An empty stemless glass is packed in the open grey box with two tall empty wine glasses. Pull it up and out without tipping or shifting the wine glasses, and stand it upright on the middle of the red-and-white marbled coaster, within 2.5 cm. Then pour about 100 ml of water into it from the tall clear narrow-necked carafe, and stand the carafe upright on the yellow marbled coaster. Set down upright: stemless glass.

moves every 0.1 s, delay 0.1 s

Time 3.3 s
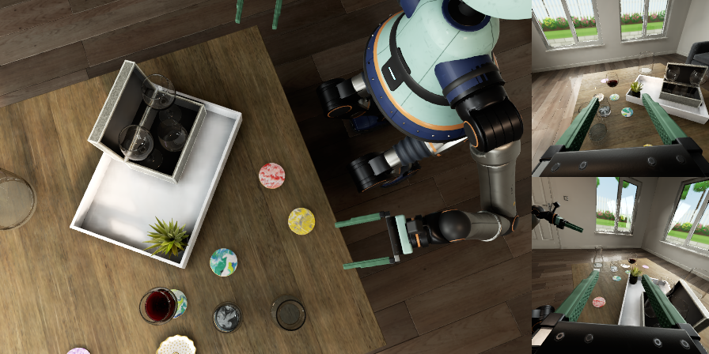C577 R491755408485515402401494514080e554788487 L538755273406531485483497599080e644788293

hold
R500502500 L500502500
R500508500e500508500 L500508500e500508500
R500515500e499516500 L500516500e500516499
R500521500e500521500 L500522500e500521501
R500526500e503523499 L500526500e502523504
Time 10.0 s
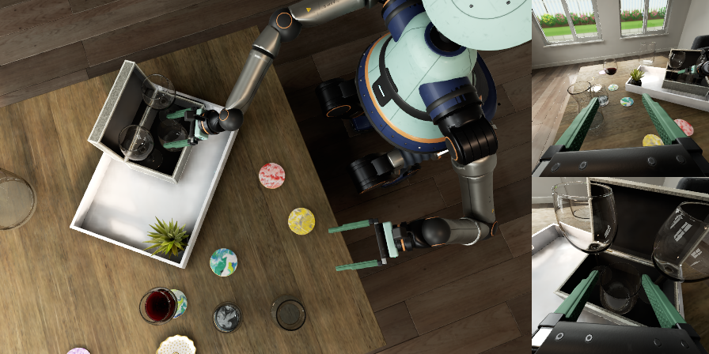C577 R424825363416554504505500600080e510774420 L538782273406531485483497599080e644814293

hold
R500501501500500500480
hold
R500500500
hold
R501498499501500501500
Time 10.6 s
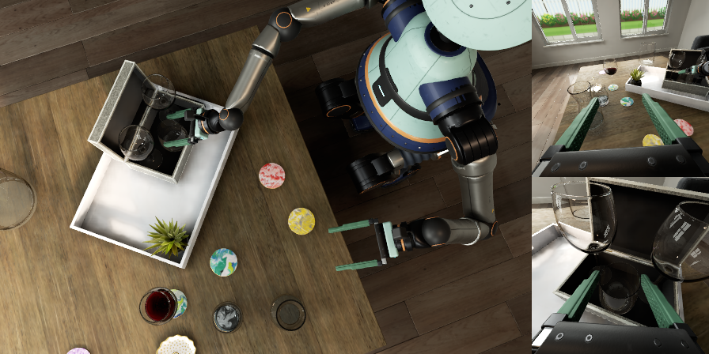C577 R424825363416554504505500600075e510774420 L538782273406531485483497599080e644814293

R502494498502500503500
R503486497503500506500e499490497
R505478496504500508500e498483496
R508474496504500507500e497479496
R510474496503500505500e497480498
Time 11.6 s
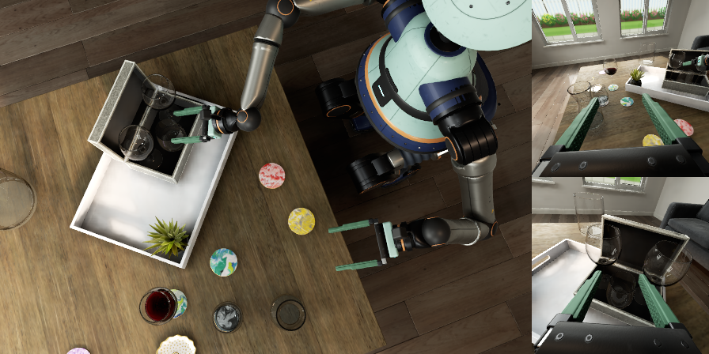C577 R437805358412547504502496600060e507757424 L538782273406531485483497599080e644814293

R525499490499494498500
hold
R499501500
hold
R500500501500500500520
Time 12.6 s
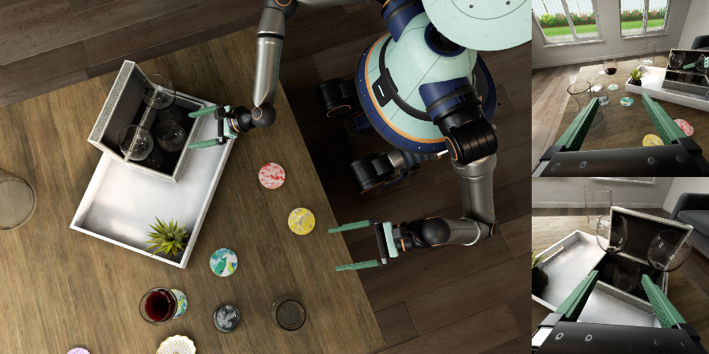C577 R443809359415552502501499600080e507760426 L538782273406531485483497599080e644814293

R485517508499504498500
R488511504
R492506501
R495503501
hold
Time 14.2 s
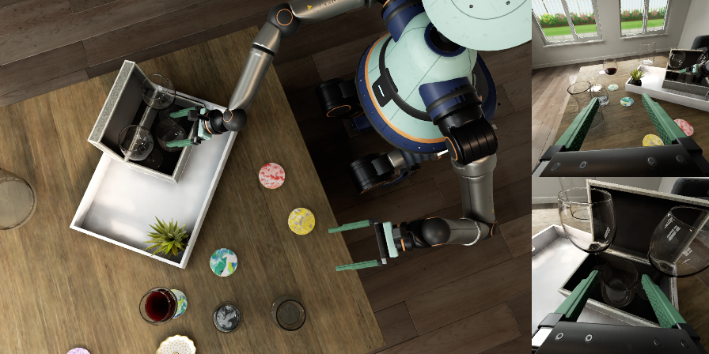C577 R425824363416554506507500600080e510770419 L538782273406531485483497599080e644814293

R489507501
R493505501
R496502501
hold
hold
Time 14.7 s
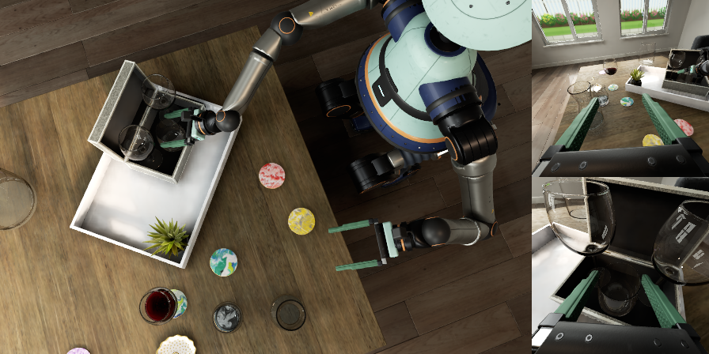C577 R422826364416554506506500600080e511772416 L538782273406531485483497599080e644814293

R500500500500500500478
R500500500
hold
hold
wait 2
R501495499501500501500
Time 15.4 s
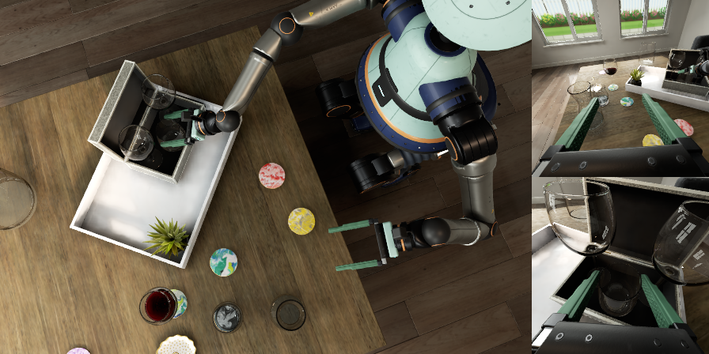C577 R422826364416554506506500600075e511772416 L538782273406531485483497599080e644814293

R502489497501500503500
R502482496502500505500
R504479496503500505500
R505476496502500504500
R506475496501500502500
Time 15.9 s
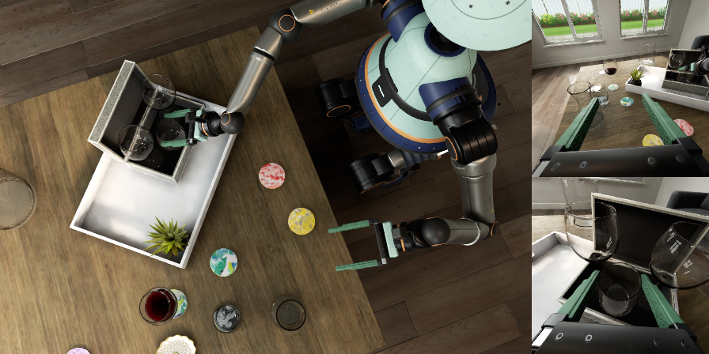C577 R424817362413548507506496600075e510768417 L538782273406531485483497599080e644814293

R510475496
R514475495500500499500
R521477492499499498500
R529481489498496497500
R539489485498492497500e496482516
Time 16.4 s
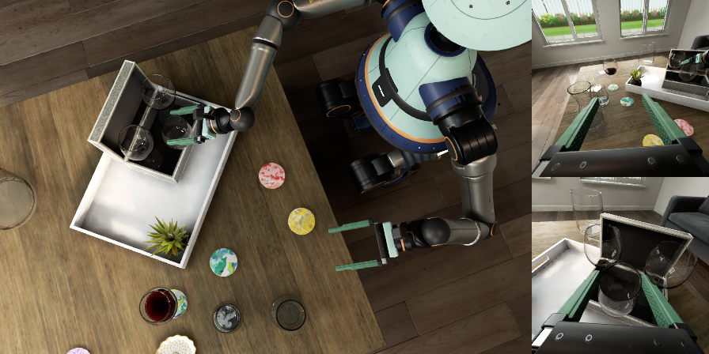C577 R434805358414550504503497600075e508759422 L538782273406531485483497599080e644814293

R546498482499488498500
R550503480500486499500
R550503480500485499500
R552502480500485498500
R552503480499485498500
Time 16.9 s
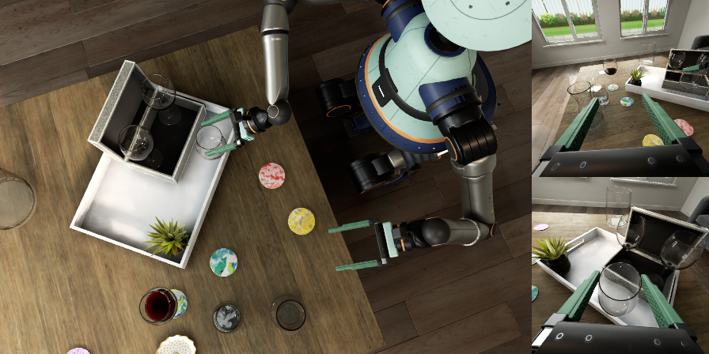C577 R461805348417553482478498597075e506754428 L538782273406531485483497599080e644814293

R551507480499485498500
R549512481500486499500e501501494
R546516482500487499500
R541520484500488499500
R536525487500489499500
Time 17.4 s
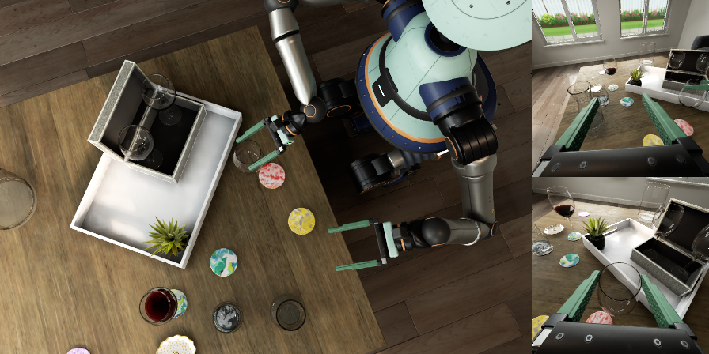C577 R487812339426554461454500589075e507757425 L538782273406531485483497599080e644814293

R531526488500491500500
R525525491500493500500
R518520494500495500500
R512514496500496499500e502506495
R507509497e501503497
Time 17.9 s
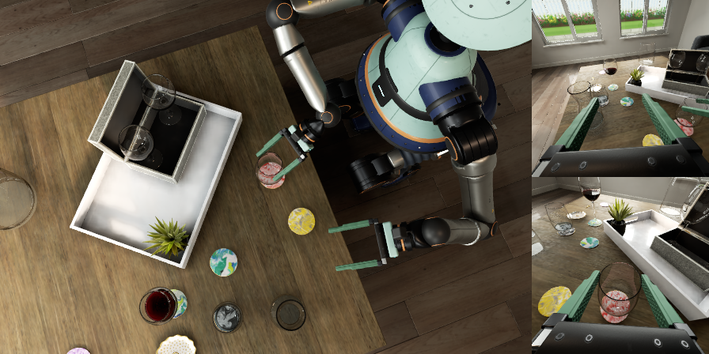C577 R499824335431555452443500582075e508764421 L538782273406531485483497599080e644814293

R502503499500499500500e501502498
R501501500e500501500
Re500499500
hold
hold
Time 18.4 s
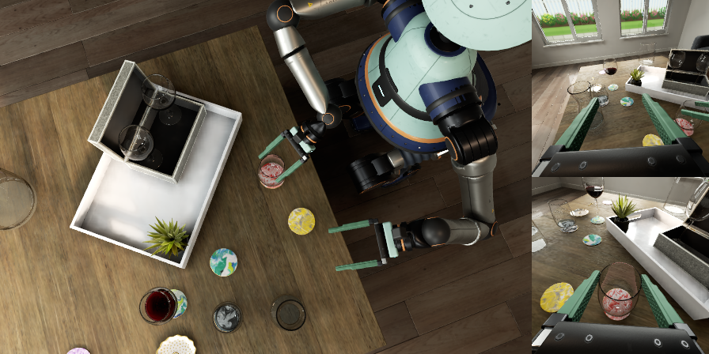C577 R500825334432555452442500582075e508765421 L538782273406531485483497599080e644814293

R500502500
R500504500
R500506500
R500506500
R500505500
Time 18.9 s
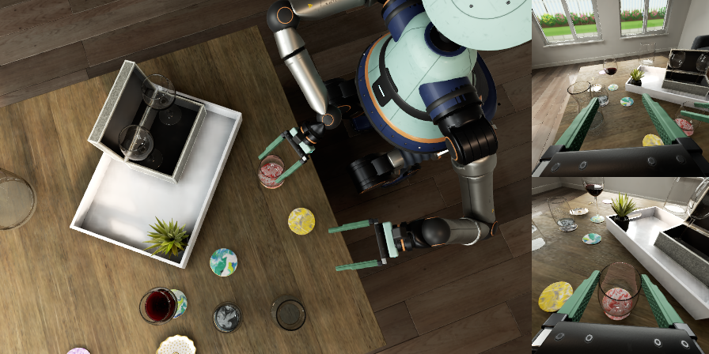C577 R500828334432555452442500582075e509766421 L538782273406531485483497599080e644814293

R500505500
R500505500
R500505500
R500500500
hold
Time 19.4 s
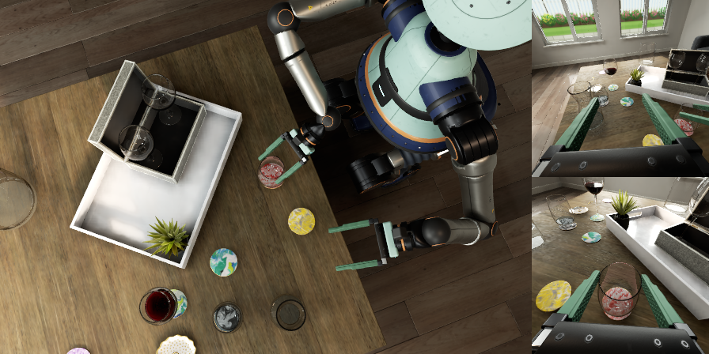C577 R500829334432555452442500582075e509768420 L538782273406531485483497599080e644814293

hold
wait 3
R500500501500500500510
hold
R501499500
R504497502
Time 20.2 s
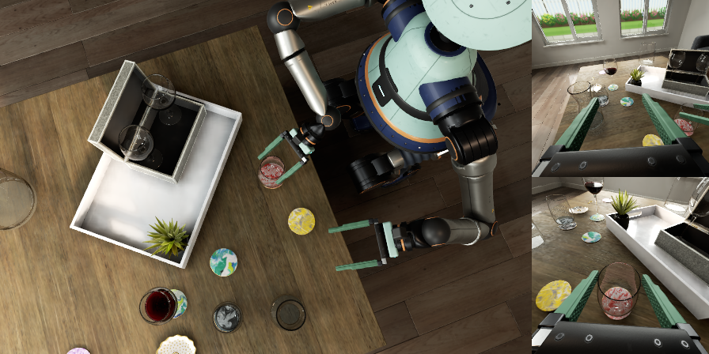C577 R500829334432555452442500582080e509768421 L538782273406531485483497599080e644814293

R508492505
R511483508
R511475510
R505471518500501500500
R496470525e493478523 L500501499
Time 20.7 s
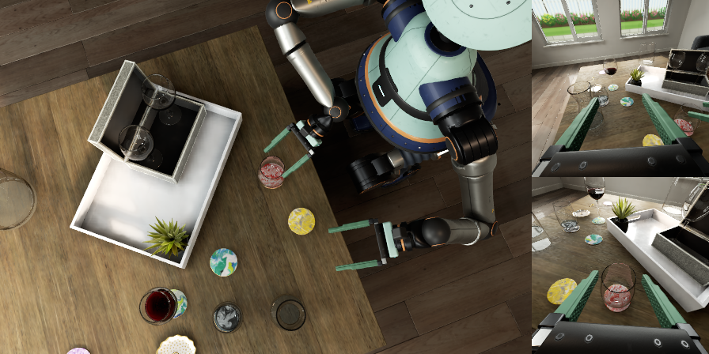C577 R504821339432555452442500582080e508764422 L538782273406531485483497599080e644814293

R487473532501502499500e493477535 L499504495500499500500
R480476536e495477542 L499508488499497501500
R478479537501502499500 L498515477499494501500
R477477538501503499500 L498522467498492502500
R477479537501503498500 L498528461498490502500
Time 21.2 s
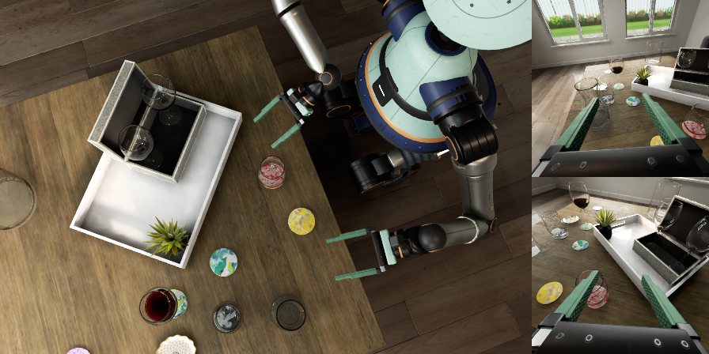C577 R495806357431556455445500584080e505752442 L537787265407529479477498597080e645815296

R477478537500503499500e509485549 L499530458498489502500
R479480534500502499500e512486544 L498529460498489502500
R481483530501502499500e513488537 L495525466498491502500
R485486525 L488516477499494501500
R488489520 L483510485
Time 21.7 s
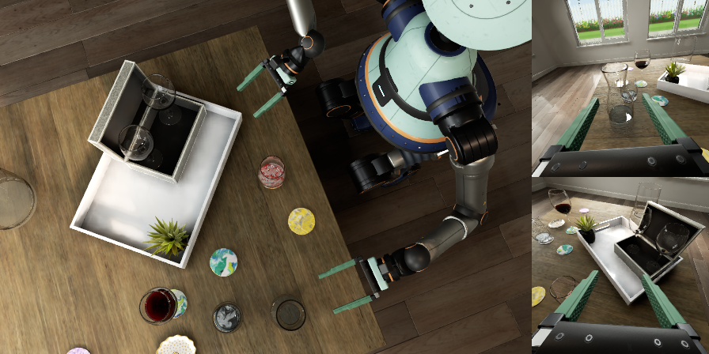C577 R483795377430558458449500586080e511744470 L534802244411525461460500592080e640822302

R492492513500501500500 L485505492
R495495507 L491503496499500500500
L495501498
R499499501
hold
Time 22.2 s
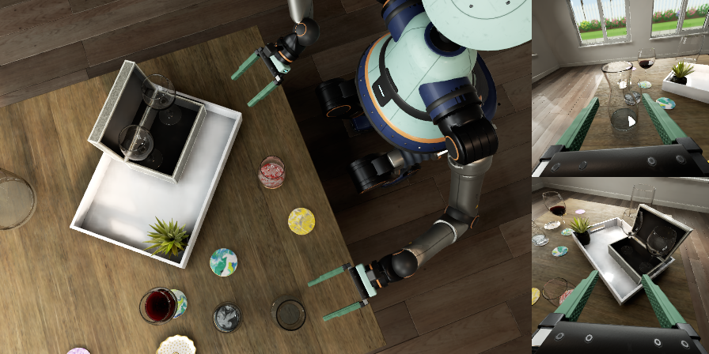C577 R481793381430558459449500586080e513744475 L530803241411524461460500591080e636822300

hold
L496501498
L490503495
L482505491
L475506489
L473506488
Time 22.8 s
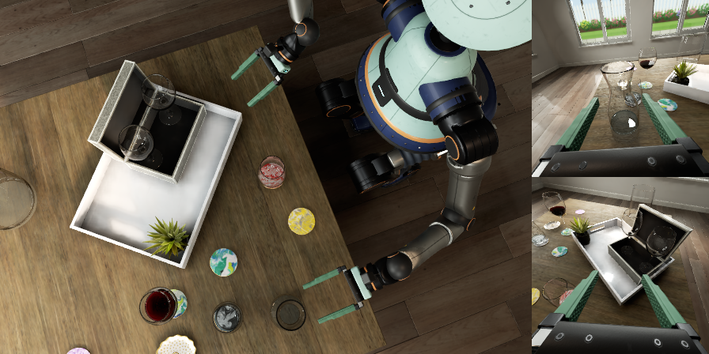C577 R481793381430558459450500586080e513744475 L525805239411524461459500591080e632822299

L475506489
L478506490
L479505491
L481505492
L482505493
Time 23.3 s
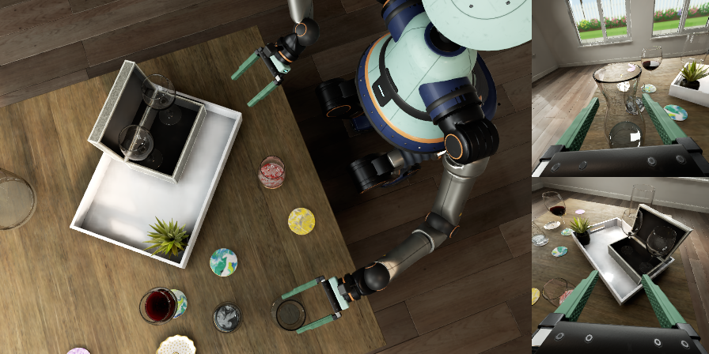C577 R481793381430558459450500586080e513744475 L512808233411524461459500591080e620821294

L487504495
L493502497
L497501499
hold
hold
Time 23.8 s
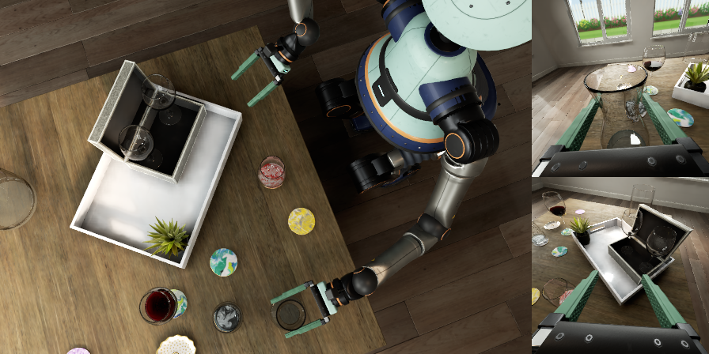C577 R481793381430558459450500586080e513744475 L506809230411524461459500591080e615819293

L500500500501500501460
L500500500501500501460
L500501499500500500460
L500500500500500500460
L500500500500500500460
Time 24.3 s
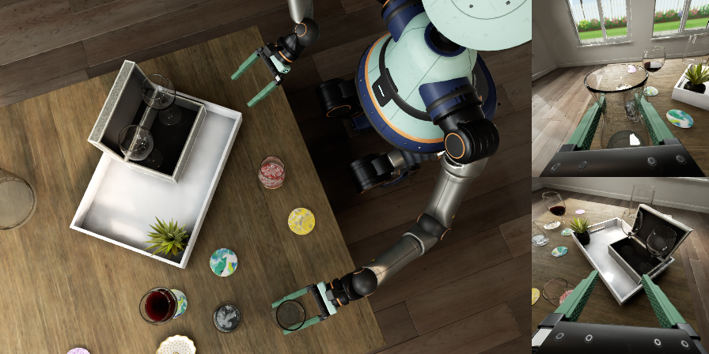C577 R481793381430558459450500586080e513744475 L506809230411524461459499591057e615820293

L500500500500500500490
L500500500500500500490
L500500500500500500490
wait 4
L500493499
L500485500
L499471504499501500500
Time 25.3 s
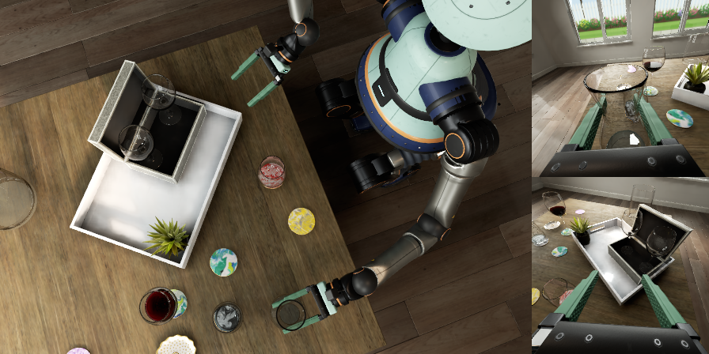C577 R481793381430558459450500586080e513744475 L506809230411525461459499591056e614819292

L497460511498504501500
L493461526497509501500
L490470540495513500500
L488478549495516500500
L487482553494517500500
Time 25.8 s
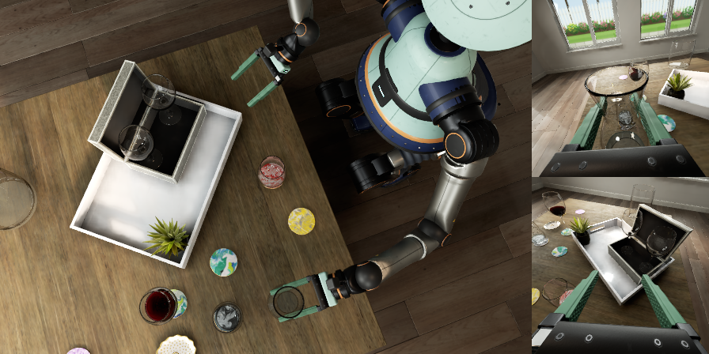C577 R480793381430558459450500586080e513744475 L502793243407524473474504596055e613815287

L487485555493517500500
L487487554492517501500
L488490552491517501500
L489491549489516501500
L490492547488514502500
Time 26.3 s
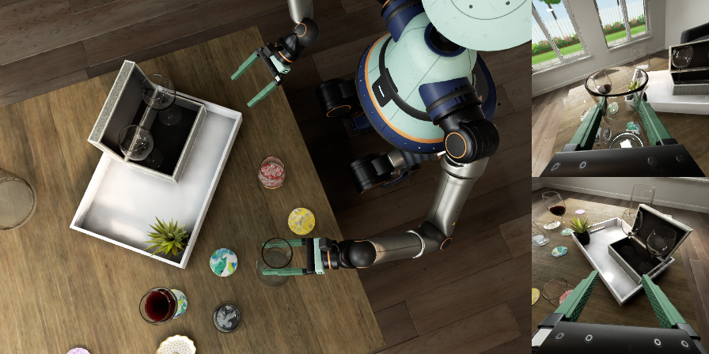C577 R480793381430558459450500586080e513744475 L495787273403522501505518598055e611813285

L490494545487513503500
L490496544486513503500
L492498541486512504500
L493499539485511505500
L493502537484511505500
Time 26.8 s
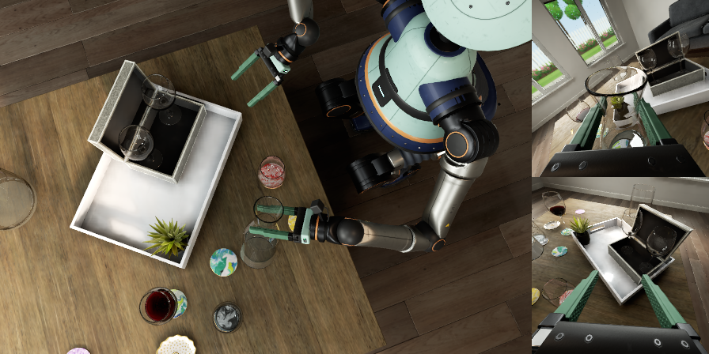C577 R480793381430558459450500586080e513744475 L489786296404520519526542587055e607813285

L493504532483509506500
L495507528482507507500
L496509525483506508500
L497512521482505508500
L498514518482504508500
